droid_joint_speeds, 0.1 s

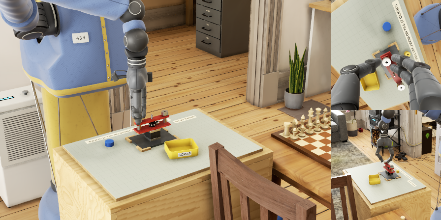R joints 124 23 -118 110 -67 24 21, 707 -56 122, 0 -1 -100, -89 45 0, 25, tips 0 -24 176, 15 23 178, -15 23 178. Torso joints 525. Camera 2249 -754 894, -81 42 -41, 47 88 -1

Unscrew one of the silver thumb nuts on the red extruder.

[-0.11, 0.05, 0.17, 0.00, -0.18, -0.07, 1.78, 0.84, 0.000, 0.000, 0.000, 0.000, 0.000, 0.000, 0.000, 0.000, 0.000, 0.000]
